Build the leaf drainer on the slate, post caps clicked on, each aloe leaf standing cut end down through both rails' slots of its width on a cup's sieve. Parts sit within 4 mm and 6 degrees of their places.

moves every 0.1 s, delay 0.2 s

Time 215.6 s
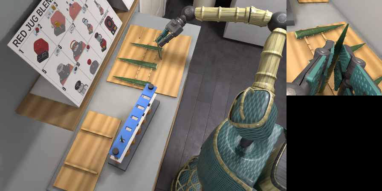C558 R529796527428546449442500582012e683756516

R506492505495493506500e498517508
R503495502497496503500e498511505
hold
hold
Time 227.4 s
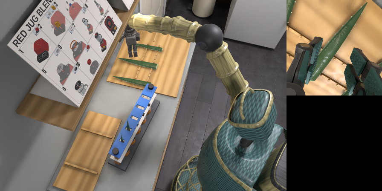C558 R488809523510599496501504600049e566713453

R516517544501512488500
R516516542500512488500
R512515532500509490500
R507513522500506494500
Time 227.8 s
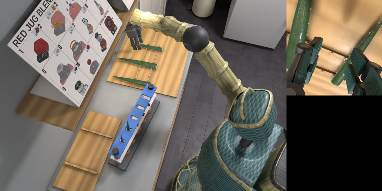C558 R496817544527596492521502598049e558729466

R504506510501503497500
hold
hold
R500500499
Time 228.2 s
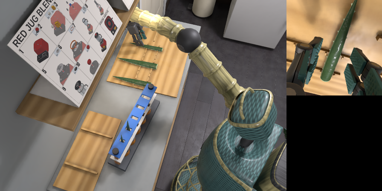C558 R499821552534593490529500596049e555736470

R500502501500500500488
R498508503500499500500
R495516504500499500484
R493519504
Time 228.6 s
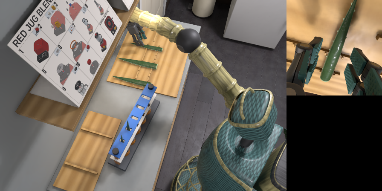C558 R499822553534593490529500596041e555737471

R494516503
R497509501
hold
hold
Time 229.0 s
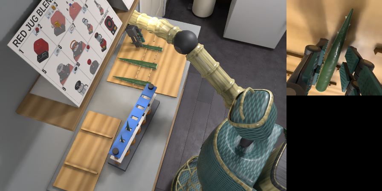C558 R497829554535593490528500596032e552742473

R500499499500500500487
hold
hold
hold
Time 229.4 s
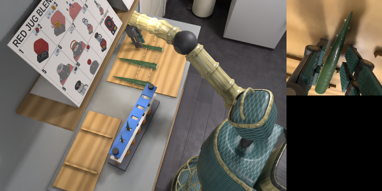C558 R496829554535593490528500596021e552742473

hold
hold
hold
R500500500500500500497
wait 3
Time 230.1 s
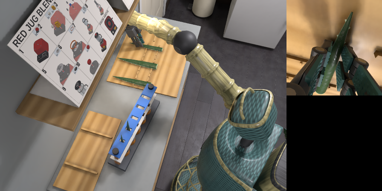C558 R496829554535593490528500596017e552742473

hold
R501494499501500504500
R502489499502500509500
R505482498504500514500
R506480498505500516500
